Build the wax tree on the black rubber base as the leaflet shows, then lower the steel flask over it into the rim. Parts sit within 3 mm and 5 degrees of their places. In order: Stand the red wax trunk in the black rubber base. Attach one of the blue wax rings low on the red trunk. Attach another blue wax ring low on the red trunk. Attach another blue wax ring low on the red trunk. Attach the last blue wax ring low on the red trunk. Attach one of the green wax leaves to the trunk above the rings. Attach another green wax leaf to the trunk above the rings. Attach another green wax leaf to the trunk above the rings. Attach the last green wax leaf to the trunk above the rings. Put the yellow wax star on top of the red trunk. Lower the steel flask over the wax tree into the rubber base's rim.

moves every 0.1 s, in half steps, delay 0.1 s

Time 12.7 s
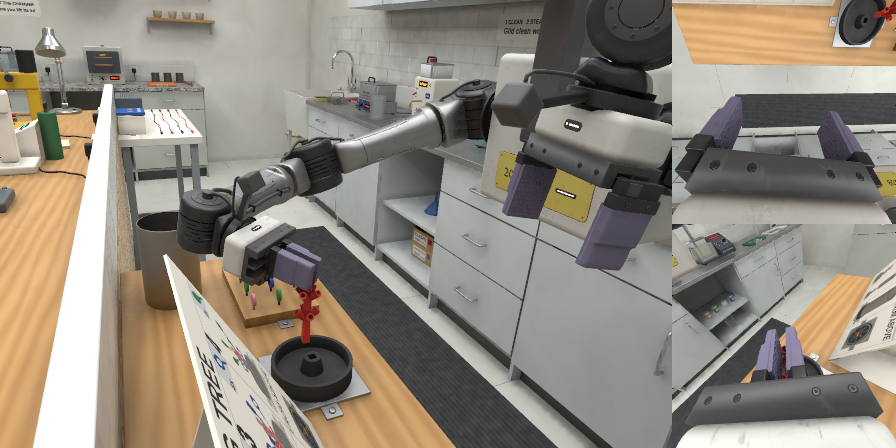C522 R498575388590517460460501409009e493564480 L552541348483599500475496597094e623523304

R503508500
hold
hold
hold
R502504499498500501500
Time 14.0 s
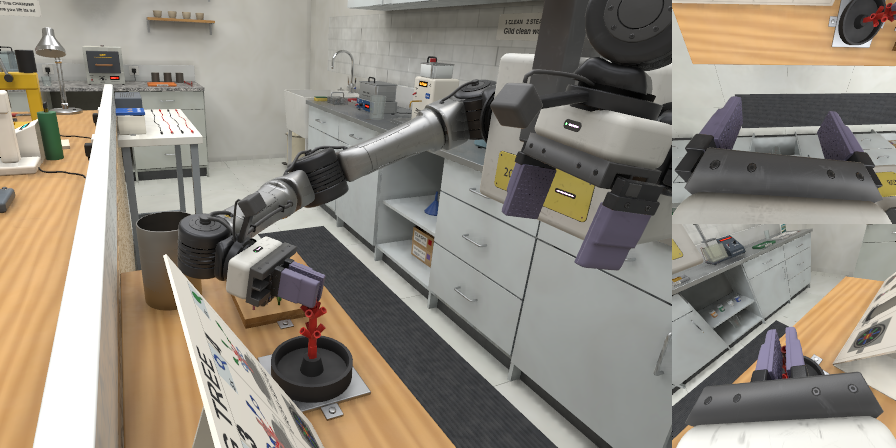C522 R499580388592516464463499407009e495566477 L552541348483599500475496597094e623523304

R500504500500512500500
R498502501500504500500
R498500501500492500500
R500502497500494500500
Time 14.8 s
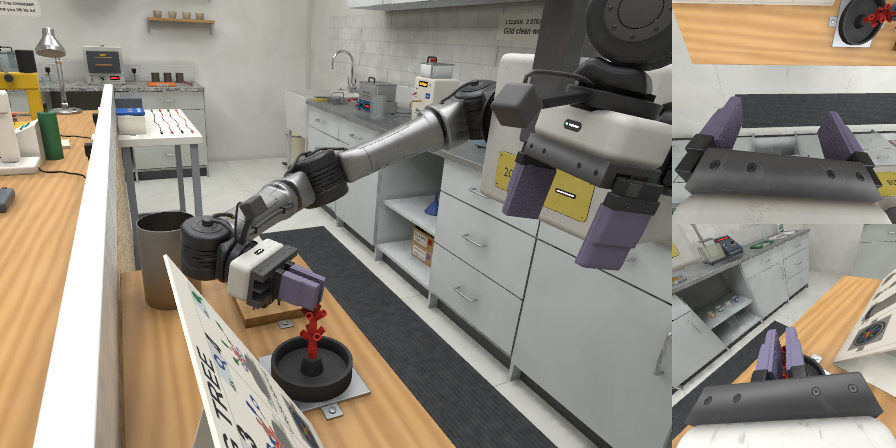C522 R499581388591516461461499408009e495567478 L552541349483599500475496597094e623523304

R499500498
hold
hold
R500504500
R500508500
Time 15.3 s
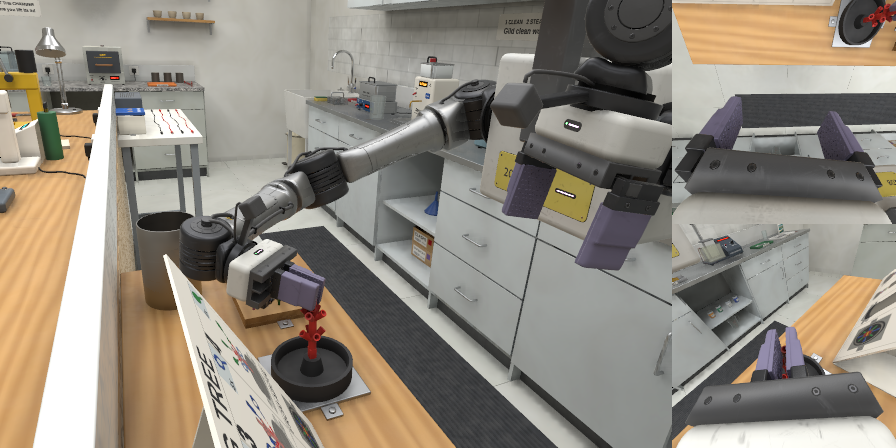C522 R499581388591516461461499408009e495567478 L552541348483599500475496597094e623523304

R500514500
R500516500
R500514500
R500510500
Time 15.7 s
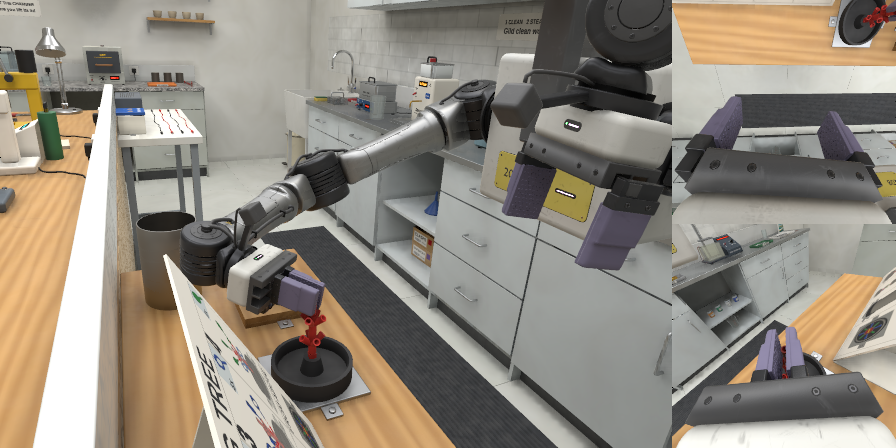C522 R499584388591516461461499408009e495569477 L552541348483599500475496597094e623523304

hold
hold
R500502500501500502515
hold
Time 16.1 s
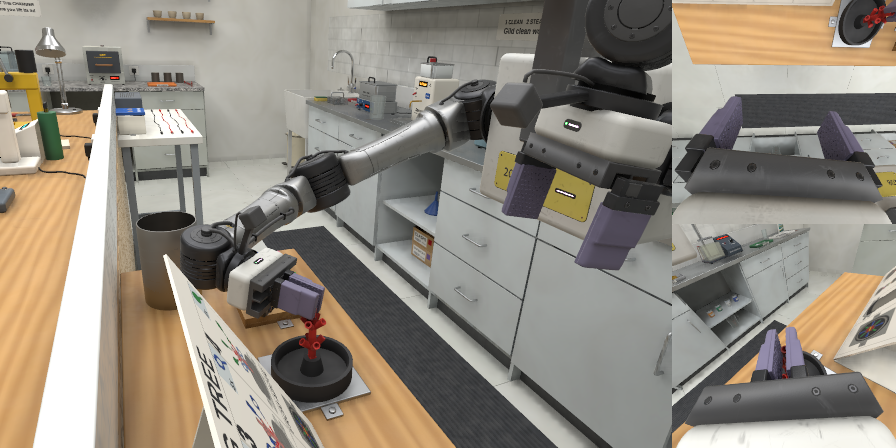C522 R499584388591516461461499408009e495569477 L552541348483599500475496597094e623523304

hold
hold
hold
hold
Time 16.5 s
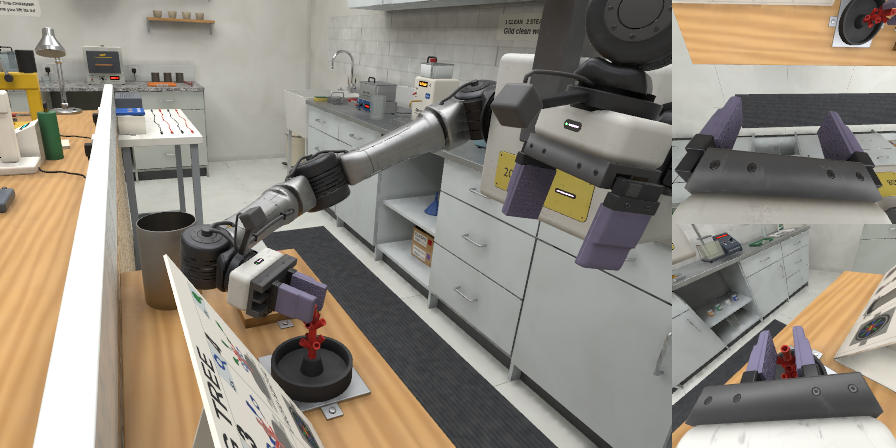C522 R499585388591516461461499408024e495569477 L552541348483599500475496597094e623523304

hold
hold
hold
hold
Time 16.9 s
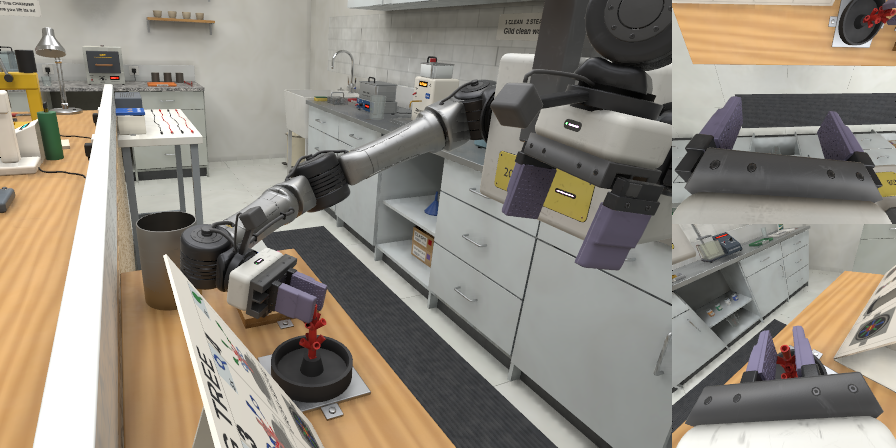C522 R499585388591516461461499408024e495569477 L552541348483599500475496597094e623523304

hold
hold
hold
hold
R500488500
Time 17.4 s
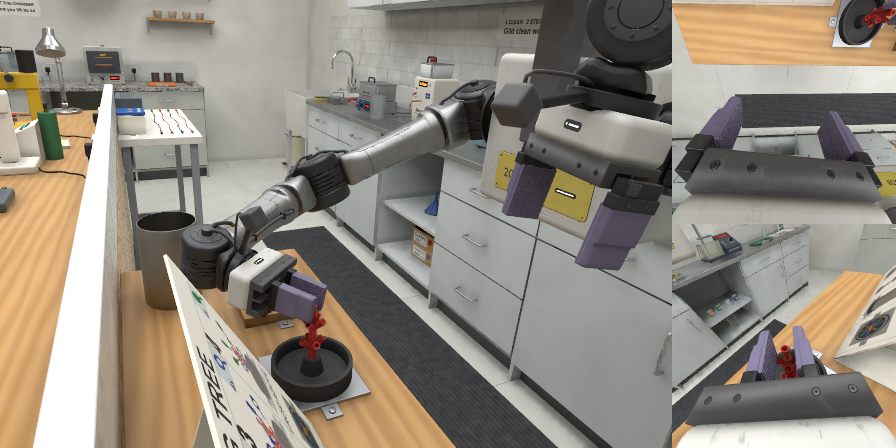C522 R499585388591516461461499408024e495569477 L552541348483599500475496597094e623523304

R501474502500502500500
R498456504502508506500e481474533
R496448514504516512500
R492462535511526520500
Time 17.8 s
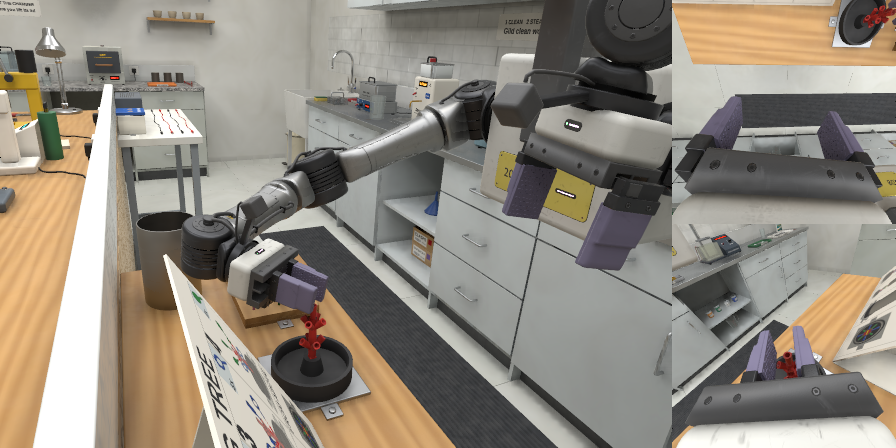C522 R499578388589519458457499410024e492564484 L552541348483599500475496597094e623523304

R489492560516536523500
R486526585521542527500
R484550602522546528500
R482560609527546527500
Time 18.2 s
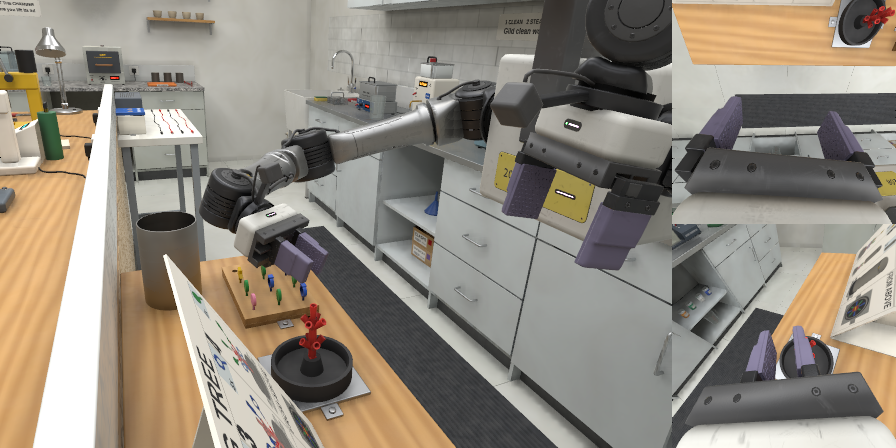C522 R496580405565543438431500427024e488559512 L552541348483599500475496597094e623523304

R483562611529546523500e512454634
R484566599529542520500
R486568585527538517500
R490568559520528512500
